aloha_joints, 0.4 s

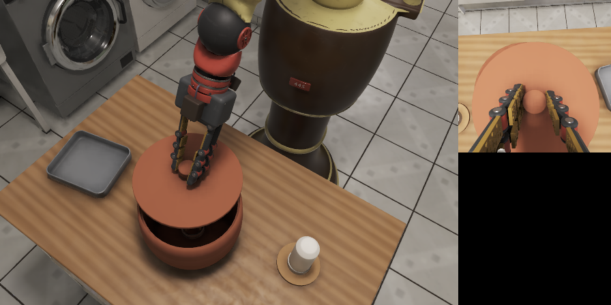R joints 10 31 1 118 4 5 -3, 656 -103 231, 41 -7 -91, -17 -99 0, 34. Torso joints 355. Camera 988 115 864, -52 -21 -83, -42 91 4
[0.169, 0.540, 0.023, 2.056, 0.061, 0.090, -0.058, 0.26, 0.355]

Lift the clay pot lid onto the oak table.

[0.284, 0.420, 0.068, 2.222, 0.069, 0.004, -0.065, 0.00, 0.355]
